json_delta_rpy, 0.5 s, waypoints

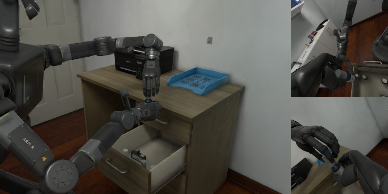R 566 136 419, 2 97 -23, 100 0 9, 31, tips 15 24 124, 20 71 125, 4 69 125, -13 67 121, -28 66 109. L 564 137 478, 2 -1 -100, 15 99 -1, 42, tips 15 -18 125, 21 -75 125, 4 -76 125, -12 -76 122, -28 -78 110. Camera 527 -878 884, 2 92 -39, 100 -2 0

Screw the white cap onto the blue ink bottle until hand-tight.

{"right": {"position": {"x": -0.2, "y": 0.1, "z": 0.2}, "grip": 0.17, "thumb": {"thumb_x": 0.5, "thumb_y": 20.7, "thumb_z": -5.9}, "index": {"index_x": -0.1, "index_y": -12.3, "index_z": -3.0}, "middle": {"middle_x": 0.4, "middle_y": -6.6, "middle_z": -2.0}, "ring": {"ring_x": 0.4, "ring_y": -2.5, "ring_z": -0.5}, "little": {"little_x": 0.1, "little_y": -0.1, "little_z": 0.0}}, "left": {"position": {"x": 2.7, "y": 1.4, "z": -0.8}, "rotation": {"roll": 0.5, "pitch": -0.3, "yaw": 41.8}, "thumb": {"thumb_x": -0.2, "thumb_y": -0.2, "thumb_z": 0.0}, "index": {"index_x": 0.0, "index_y": -0.1, "index_z": 0.0}, "middle": {"middle_x": 0.0, "middle_y": 0.1, "middle_z": -0.2}, "ring": {"ring_x": 0.0, "ring_y": 0.4, "ring_z": 0.0}, "little": {"little_x": 0.1, "little_y": -0.2, "little_z": 0.0}}}
